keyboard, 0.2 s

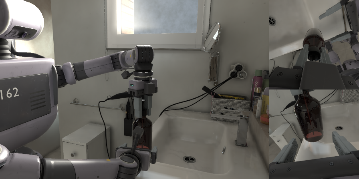R 20 335 646, 21 20 96, 98 0 -22, 94. L 32 224 710, 1 100 1, -81 1 -59, 32. Camera 1258, 0 19 98, 100 -1 0

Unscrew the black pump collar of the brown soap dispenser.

R> w3 L> x32
